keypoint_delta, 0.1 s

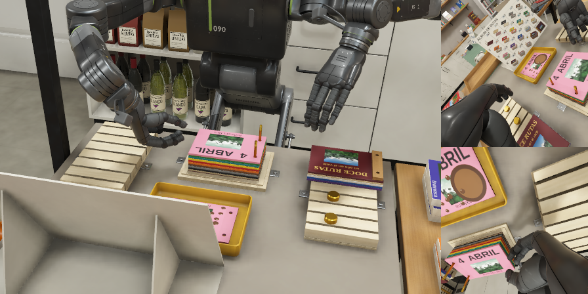R -76 636 1057, 89 27 38, -31 95 7, 15, tips 15 32 124, 24 61 125, 7 62 125, -10 41 65, -21 39 59. L 233 560 1017, 0 100 0, 61 0 79, 96, tips 15 17 121, 21 -110 122, 4 -110 123, -13 -111 119, -27 -107 101. Camera 1531, 1 54 84, 100 -2 0

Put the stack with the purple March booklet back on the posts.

R496468513499505500502496500t500500500i500500500m500500500r500500501l500500501 L500500500500500501500500501t500500500m500500500r500500500l499497498
